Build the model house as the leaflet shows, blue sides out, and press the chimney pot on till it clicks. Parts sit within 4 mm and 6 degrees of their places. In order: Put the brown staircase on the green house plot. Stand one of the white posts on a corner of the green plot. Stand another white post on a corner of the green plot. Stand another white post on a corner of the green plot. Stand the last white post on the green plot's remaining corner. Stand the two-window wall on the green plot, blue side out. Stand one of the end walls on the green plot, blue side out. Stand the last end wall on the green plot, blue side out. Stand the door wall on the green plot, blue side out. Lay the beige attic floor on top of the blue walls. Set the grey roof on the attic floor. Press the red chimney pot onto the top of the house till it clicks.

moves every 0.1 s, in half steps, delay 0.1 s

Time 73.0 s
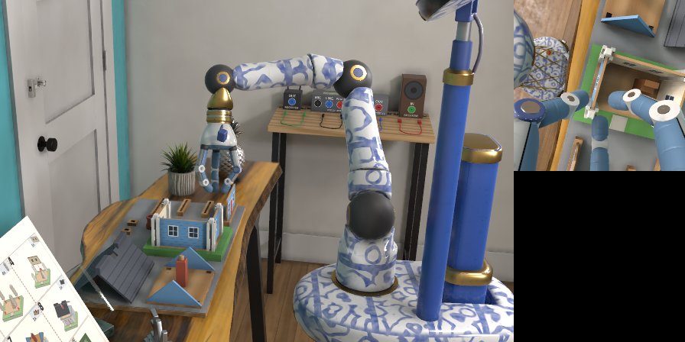C519 R483646637501594465409515539024t500480647i516510646m483510646e561589675

R507496556529562481500i501500500
R506500552529564485500
R509504550530566488500
R508504548531566492500
R506506547531566497500
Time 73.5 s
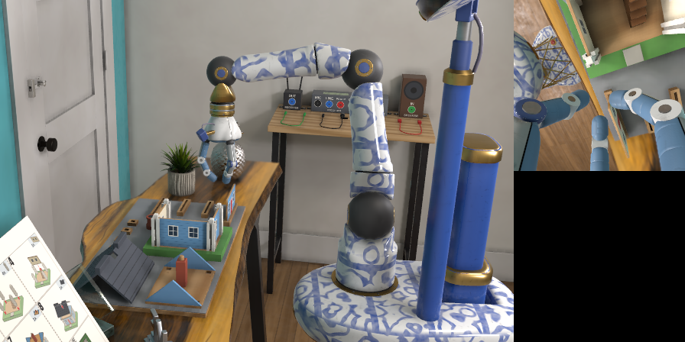C519 R485646652503599490452510587024t500480647i517510646m483510647e564579656

R506508547530564499500
R505510549531564503500
R506512552532564506500
R508516552533564510500
R507524554531564514500
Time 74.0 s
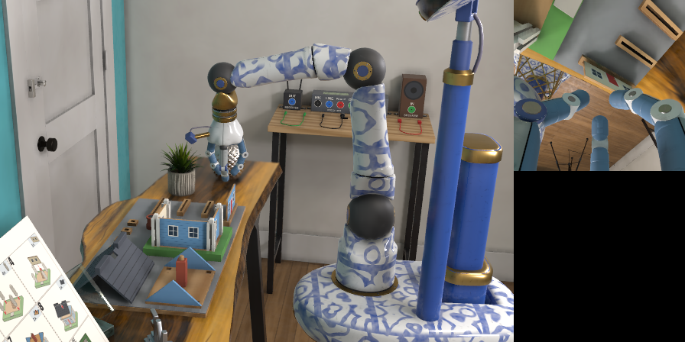C519 R486649667504598518512482598024t500480647i517510646m483510647e563576640

R506540552530562518500
R504556546529556520500
R502564529520538514500
R501564509510516508500
R500548500503504503500
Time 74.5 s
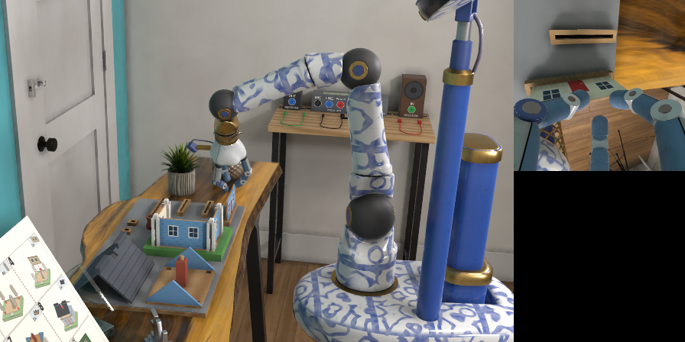C519 R488662679506592538558466574024t500480647i517510646m483510647e561576643

R500530500
R500514500
hold
R499500497
hold
